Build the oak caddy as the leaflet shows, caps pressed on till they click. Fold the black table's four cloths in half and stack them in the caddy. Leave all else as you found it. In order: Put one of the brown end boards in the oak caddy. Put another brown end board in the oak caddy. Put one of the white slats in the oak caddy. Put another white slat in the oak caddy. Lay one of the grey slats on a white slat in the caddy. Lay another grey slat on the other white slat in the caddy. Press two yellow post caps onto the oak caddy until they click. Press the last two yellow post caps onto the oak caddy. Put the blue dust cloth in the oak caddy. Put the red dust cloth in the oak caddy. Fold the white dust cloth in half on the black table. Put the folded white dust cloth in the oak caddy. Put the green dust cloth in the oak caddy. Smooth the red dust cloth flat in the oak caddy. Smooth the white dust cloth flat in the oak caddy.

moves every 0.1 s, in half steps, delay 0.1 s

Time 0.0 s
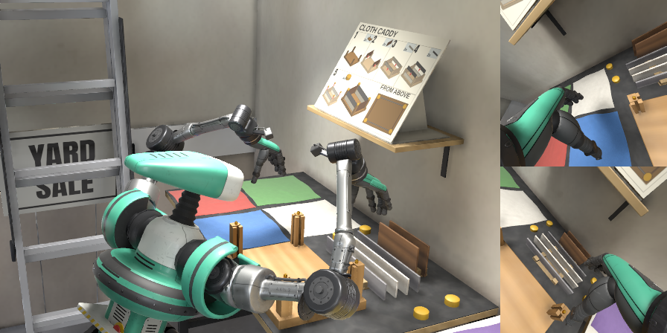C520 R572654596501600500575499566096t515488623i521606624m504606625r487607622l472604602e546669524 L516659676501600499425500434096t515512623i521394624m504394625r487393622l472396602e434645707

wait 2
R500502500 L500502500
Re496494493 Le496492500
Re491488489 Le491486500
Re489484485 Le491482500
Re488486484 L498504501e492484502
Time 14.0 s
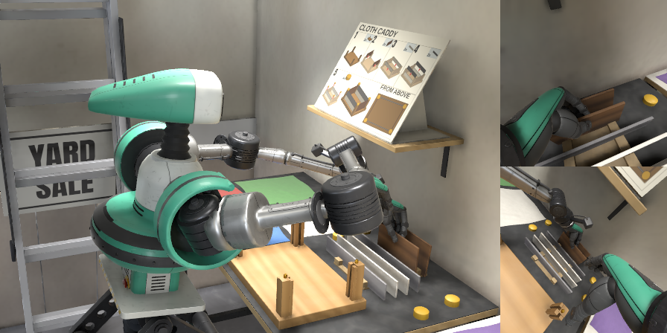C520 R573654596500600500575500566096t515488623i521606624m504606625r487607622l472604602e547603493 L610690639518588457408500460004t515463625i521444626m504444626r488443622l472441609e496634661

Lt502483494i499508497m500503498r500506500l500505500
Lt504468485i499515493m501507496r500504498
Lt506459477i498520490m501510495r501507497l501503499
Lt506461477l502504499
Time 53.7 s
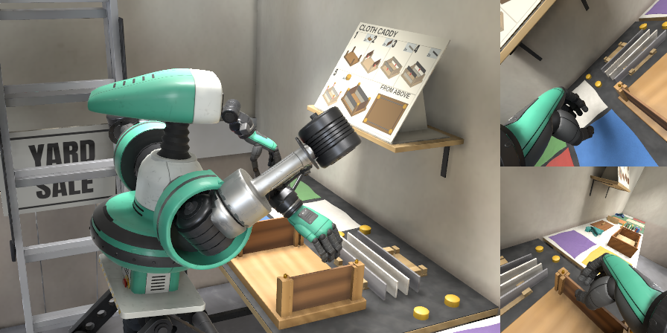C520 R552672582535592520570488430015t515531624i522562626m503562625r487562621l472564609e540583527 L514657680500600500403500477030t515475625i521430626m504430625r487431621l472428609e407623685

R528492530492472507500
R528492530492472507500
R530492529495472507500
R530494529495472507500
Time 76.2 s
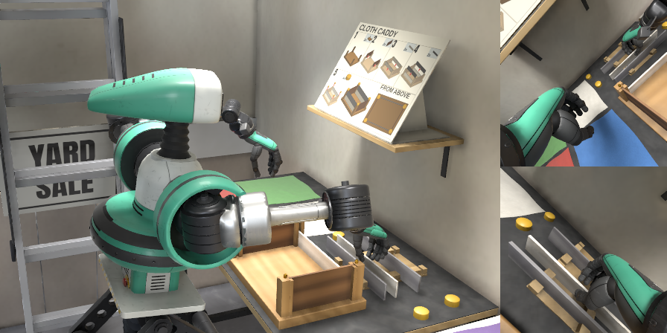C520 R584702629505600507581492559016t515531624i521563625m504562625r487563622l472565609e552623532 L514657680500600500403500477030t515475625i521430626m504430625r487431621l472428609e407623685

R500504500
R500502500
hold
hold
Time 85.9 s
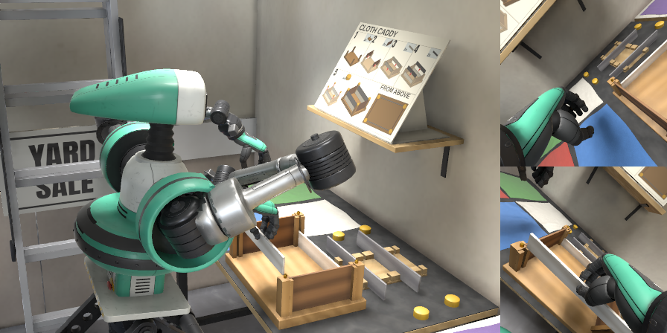C520 R508672601507599510581488558000t516540623i521555625m503552625r488549621l472552609e538594523 L506657676500600500403500477030t515475625i521430626m504430625r487431621l472428609e399623681

hold
R500500500501498502500
hold
hold
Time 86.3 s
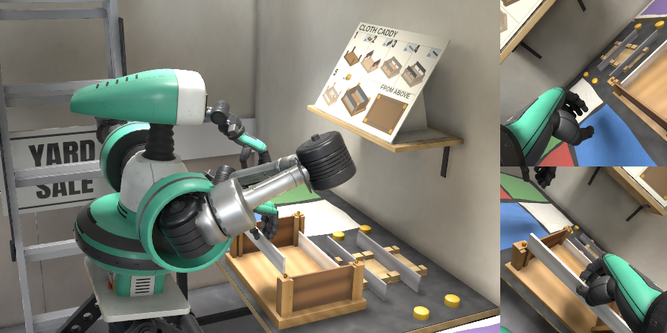C520 R508672601507599511580488559000t516540623i521555625m503552625r488549621l472552609e538594523 L506657676500600500403500477030t515475625i521430626m504430625r487431621l472428609e399623681

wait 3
R499500498
R497502499501500497500
R497504499
R500502500500500500500
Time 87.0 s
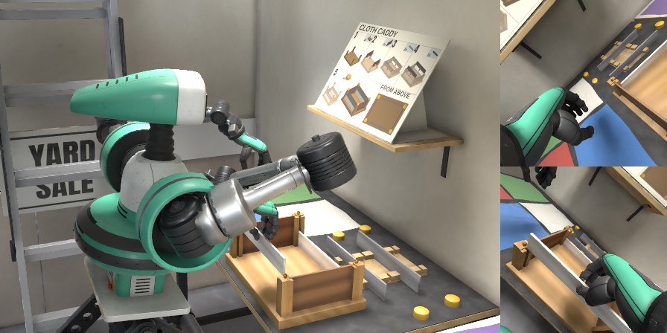C520 R508673601507599511579488560000t516540623i521555625m503552625r488549621l472552609e538594523 L506657676500600500403500477030t515475625i521430626m504430625r487431621l472428609e399623681

R500502500
R500504500
R500504500
R500506500
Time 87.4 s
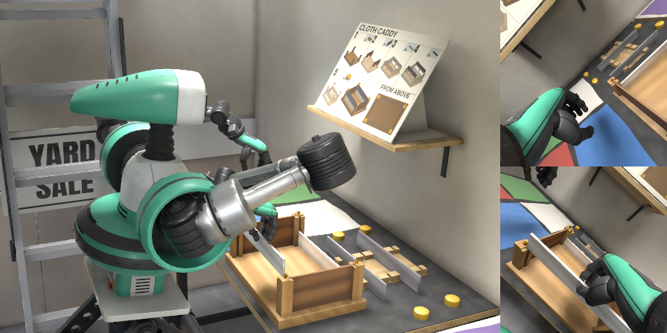C520 R507673601507599511579488560000t516540623i521555625m503552625r488549621l472552609e538595523 L506657676500600500403500477030t515475625i521430626m504430625r487431621l472428609e399623681

R499506498
R499508498
R500508500
R500510500t498532483i499476487
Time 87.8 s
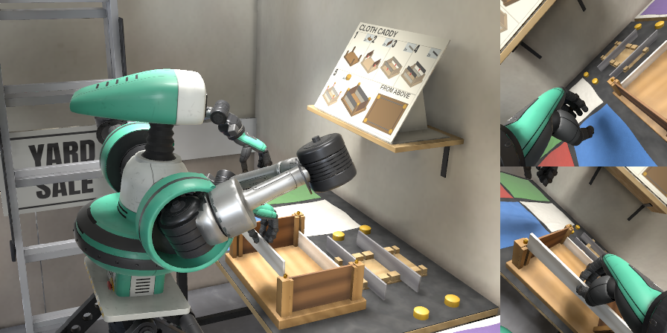C520 R507675601507599511579488560000t516540623i521555625m503552625r488549621l472552609e539595524 L506657676500600500403500477030t515475625i521430626m504430625r487431621l472428609e399623681

R500510500
R500510500
R500510500
R500510500
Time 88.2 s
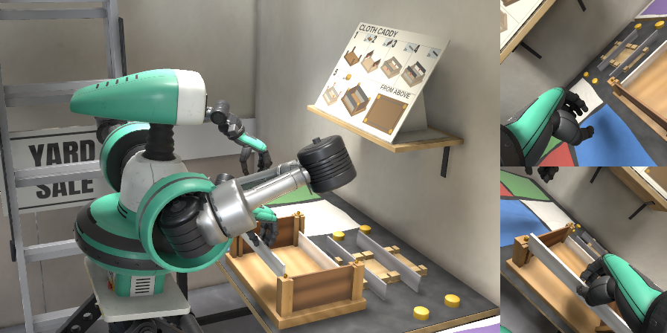C520 R507677601507599511579488560000t515539623i520555625m503552625r488549621l472552609e539597525 L506657676500600500403500477030t515475625i521430626m504430625r487431621l472428609e399623681

R500510500
R499512498
R499512498
R500510500
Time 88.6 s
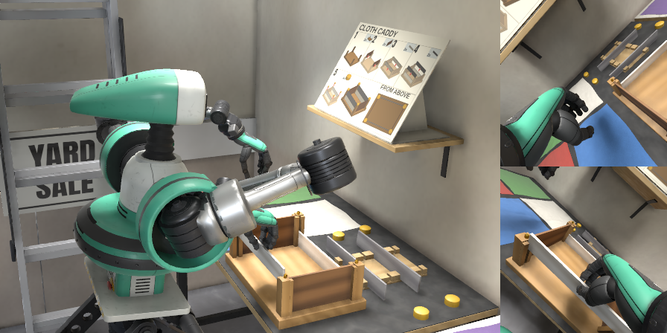C520 R507680601507599511579488560000t515539623i520555625m503552625r488549621l472552609e539598526 L506657676500600500403500477030t515475625i521430626m504430625r487431621l472428609e399623681

R500510500
R500510500
R500510500
R500510500
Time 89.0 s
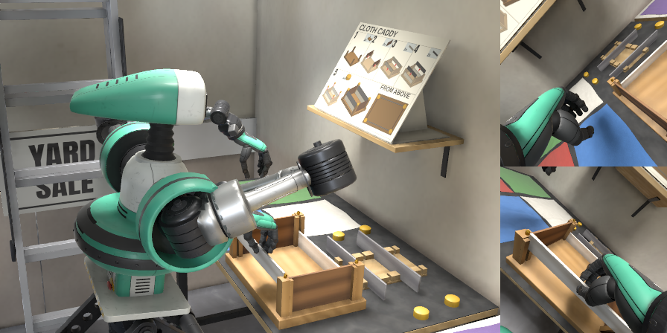C520 R507682601507599511579488560000t515539623i520555625m503552625r488549621l472552609e540599528 L506657676500600500403500477030t515475625i521430626m504430625r487431621l472428609e399623681

R499512498
R500512500
R500510500
R500510500
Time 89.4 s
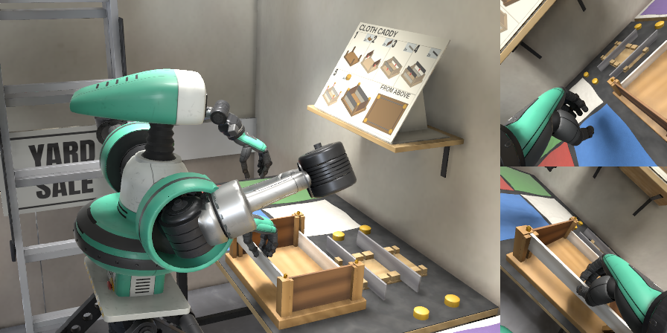C520 R507685601507599511579488560000t515539623i520555625m503552625r488549621l472552609e540601529 L506657676500600500403500477030t515475625i521430626m504430625r487431621l472428609e399623681

R500510500
R500510500
R500510500
R500510500
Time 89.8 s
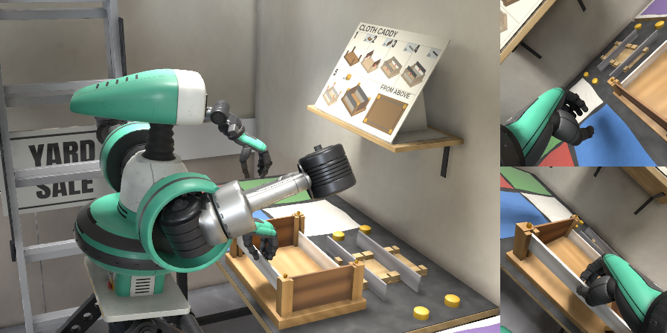C520 R507687601507599511579488560000t515539623i520555625m503552625r488549621l472552609e540602530 L506657676500600500403500477030t515475625i521430626m504430625r487431621l472428609e399623681

R499510498
R499510498
R500510500
R500512500
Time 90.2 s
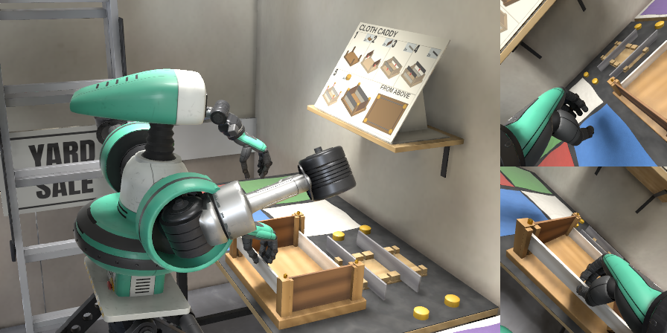C520 R507690601507599511579488560000t515539623i520555625m503552625r488549621l472552609e540604531 L506657676500600500403500477030t515475625i521430626m504430625r487431621l472428609e399623681

R500512500
R500510500
R500510500
R500510500
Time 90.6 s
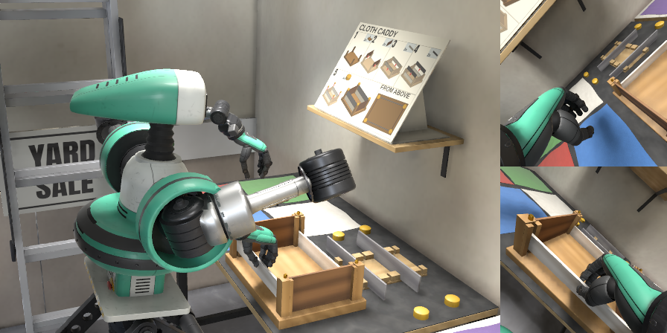C520 R507692601507599511579488560000t515539623i520555625m503552625r488549621l472552609e541605532 L506657676500600500403500477030t515475625i521430626m504430625r487431621l472428609e399623681

R500510500
R500510500
R501510497
R501512497
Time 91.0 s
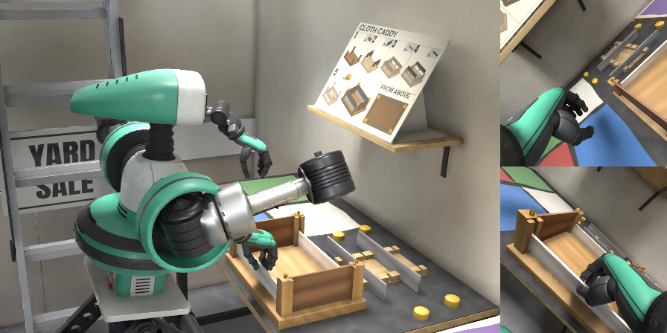C520 R507695601507599511579488560000t515539623i520555625m503552625r488549621l472552609e541607533 L506657676500600500403500477030t515475625i521430626m504430625r487431621l472428609e399623681

R500512500
R500510500
R499510498
R499510498e503518501
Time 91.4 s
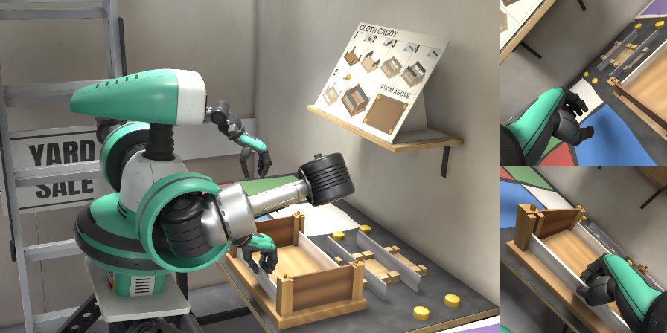C520 R507697601507599511579488559000t515539623i520555625m503552624r488549621l472552609e541608534 L506657676500600500403500477030t515475625i521430626m504430625r487431621l472428609e399623681

R500498500e498500501
R500498500
hold
hold
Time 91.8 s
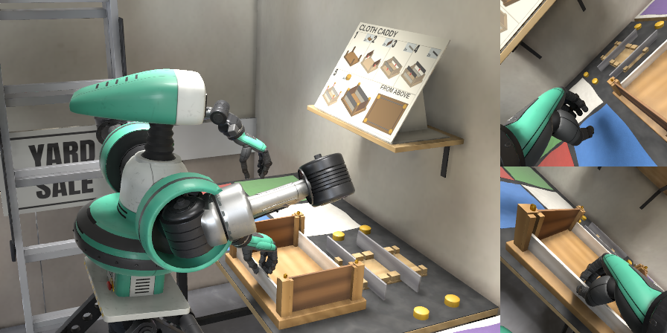C520 R507697601507599511579488560000t515539623i520555625m503552624r488549621l472552609e541608534 L506657676500600500403500477030t515475625i521430626m504430625r487431621l472428609e399623681

hold
hold
Rt498524489i500481492m501492497r500497498
R499500498t499509497i500493498m501497499r500499499
Rt500499500i501500500m500501500r500501500l500501500
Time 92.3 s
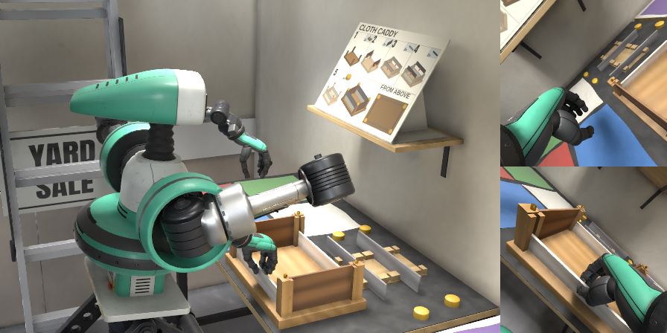C520 R507697601507599511579488560000t515539623i518555625m503552625r487549621l472552609e541608534 L506657676500600500403500477030t515475625i521430626m504430625r487431621l472428609e399623681

Ri502501500l500502500
Rt500499499i501502499m500502499r500502500l500503500
Rt500498499i500502499m500502499r500503500l500503500
Rt500495500i500506500m500508500r500508500l500506500
